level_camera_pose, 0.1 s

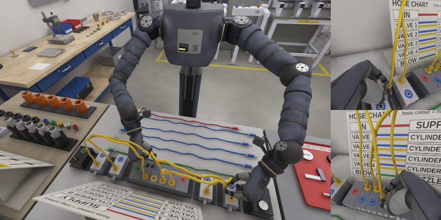R -68 575 299, 60 78 -16, -33 6 -94, 1, tips 14 35 124, 17 58 125, 7 45 63, -10 43 56, -22 42 51. L 189 583 207, -58 77 25, 33 -6 94, 1, tips 13 -35 124, 16 -58 126, 7 -45 62, -10 -43 55, -22 -42 50. Base. Camera 674, -3 70 72, 100 4 0
R483644325560578484467506406001t500500500i500500500m500500500r500500500l500500500 L547646302442577525533494594001t500500500i500500500m500500500r500500500l500500500 B500500500

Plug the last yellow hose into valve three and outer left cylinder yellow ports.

R483644325560578481463506407000t502510497i502489497 L547646302442577525533494594000t502488496i502513496m500500501
